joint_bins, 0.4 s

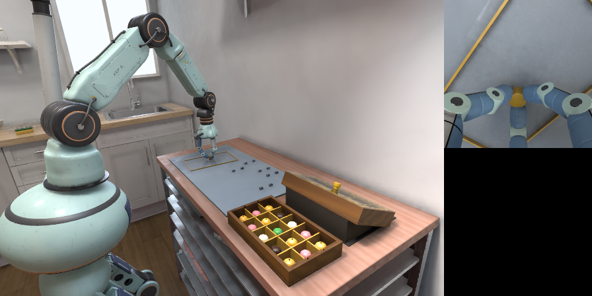R joints -20 37 100 -4 36 -70, 466 175 36, 0 0 -100, -5 100 0, 12, tips 0 -15 146, 12 7 146, -11 7 146. Torso joints 279. Base. Camera 28 -789 425, 44 84 -32, 87 -48 -8

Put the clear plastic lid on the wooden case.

128 121 130 129 133 127 1 128 128 128 128 128 128 128 128 128 128 128 128 128
